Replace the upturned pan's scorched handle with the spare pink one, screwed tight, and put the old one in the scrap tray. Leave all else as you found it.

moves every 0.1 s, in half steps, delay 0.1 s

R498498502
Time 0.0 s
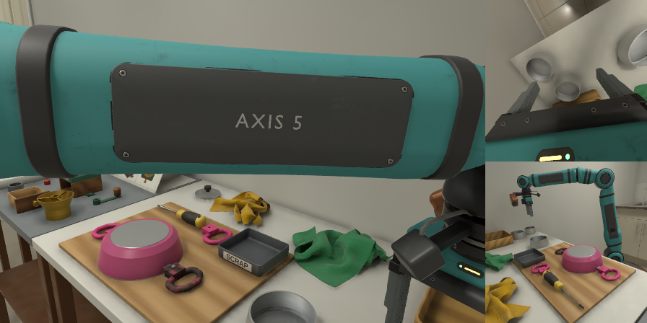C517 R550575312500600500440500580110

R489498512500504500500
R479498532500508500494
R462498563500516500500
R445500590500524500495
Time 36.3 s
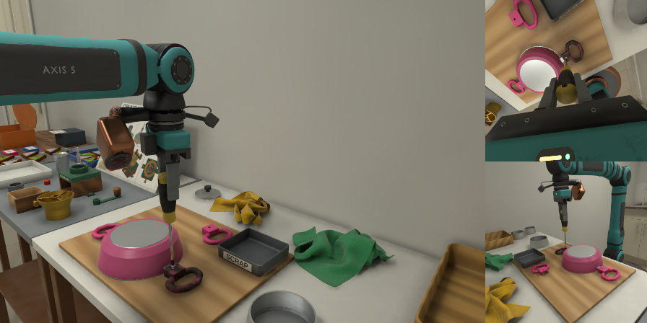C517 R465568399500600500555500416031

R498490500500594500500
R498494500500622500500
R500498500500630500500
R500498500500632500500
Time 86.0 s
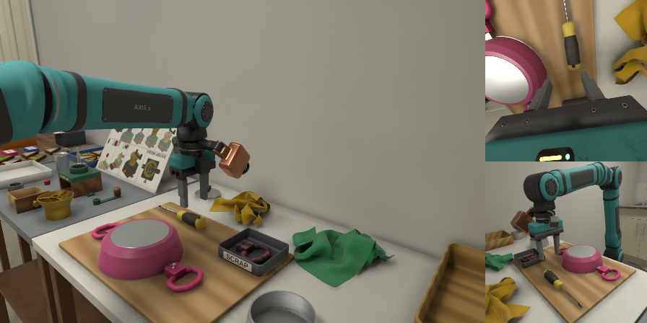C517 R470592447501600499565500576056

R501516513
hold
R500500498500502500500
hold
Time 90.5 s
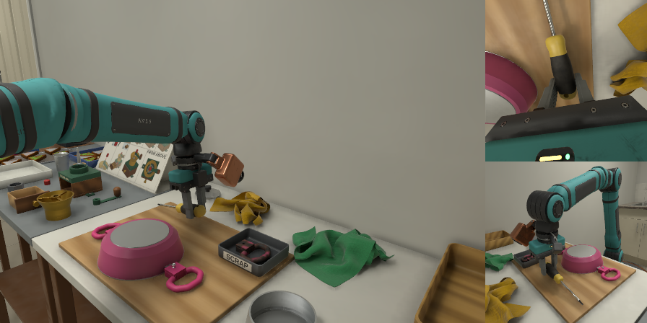C517 R470603452514598489564500577033

R500430498471492465500
R500432498471490465500
R498434498473490463500
R498436500473490463500
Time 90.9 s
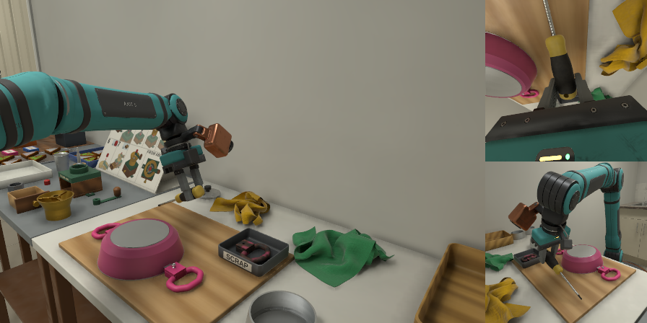C517 R470591452536589473560500580033

R498440498473490463500
R498442498473490463500
R498446498476492462500
R497446497476492460500
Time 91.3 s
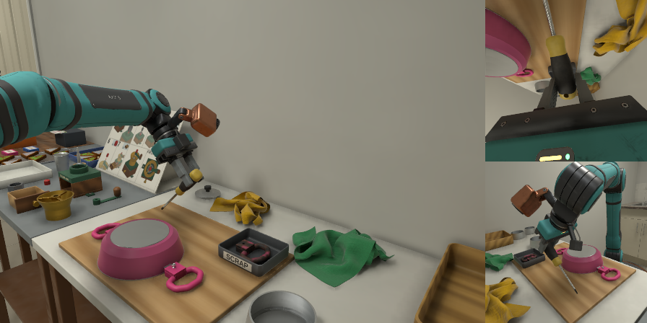C517 R470580452557573462555500584033

R496452499476492460500
R498458500476490460500
R498462500476490462500
R497464497478490460500
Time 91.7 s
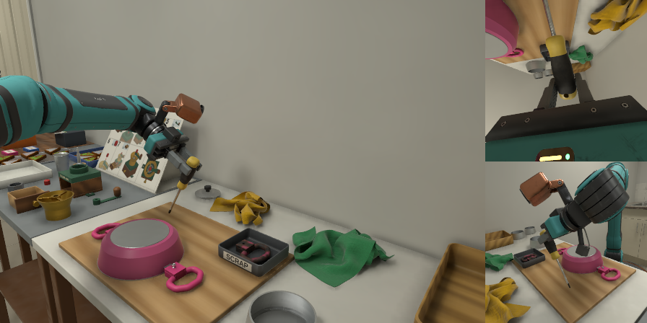C517 R470572452575551457550500587033

R497472497478490460500
R496480499478490458500
R496490499478492458500
R494496499480492459500
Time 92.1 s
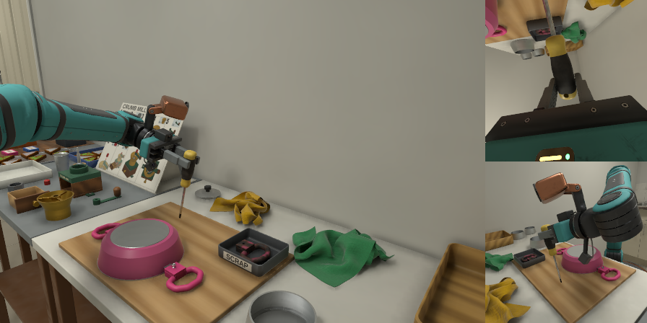C517 R469568452587524457545500590033

R494498499482490459500
R490500500482490461500
R476508507486492470500
R460516514
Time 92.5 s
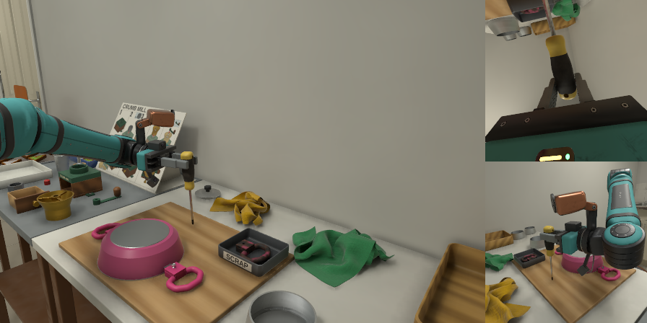C517 R468568453592497461539500592033

R458518513505498507500
R467522511512500527500
R478522507515500542500
R480522506516500547500
